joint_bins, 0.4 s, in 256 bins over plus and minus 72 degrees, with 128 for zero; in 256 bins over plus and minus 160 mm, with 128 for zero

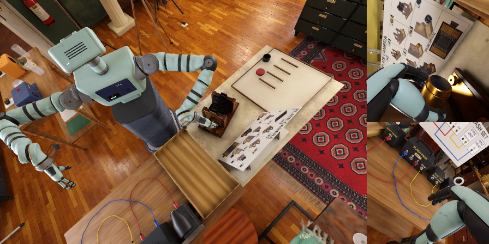R joints 43 104 -23 123 -111 68 -164, 460 -341 320, 0 0 -100, 98 17 0, 81, tips 13 -10 103, 18 89 104, 3 90 105. L joints 53 79 -74 126 71 -126 145, 408 414 105, -14 42 -90, -77 -62 -17, 51, tips 13 -8 105, 20 -72 106, 6 -72 106. Torso joints 214. Base. Camera 788 295 1037, -45 -3 -89, 34 92 -20

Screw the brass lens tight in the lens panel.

128 128 128 128 128 128 128 255 128 128 128 128 128 128 128 128 128 128 128 128 128 128 128 128 120 128 126 128 128 133 128 128 132 128 128 128 128 128
